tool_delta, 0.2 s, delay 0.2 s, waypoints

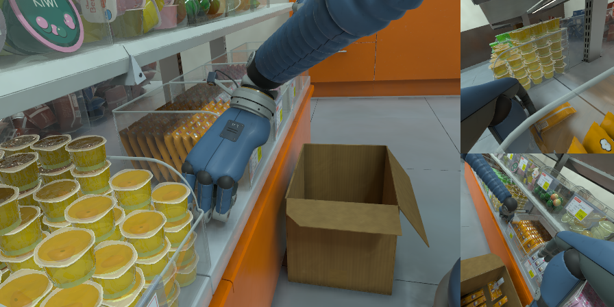R 287 101 1092, 0 100 0, -95 0 -31, 154, tips 26 -17 196, 37 167 198, 7 168 200, -22 168 194. L -89 390 641, -23 97 11, 44 0 90, 28, tips 29 -37 177, 30 -112 180, 11 -70 119, -18 -65 106. Camera 395, -4 38 92, 100 9 0

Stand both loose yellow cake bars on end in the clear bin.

R500499500500501501500t500500500i500500500m500500500r500500500 L499497499501500497499t501500500i500500500m500500499r500500499
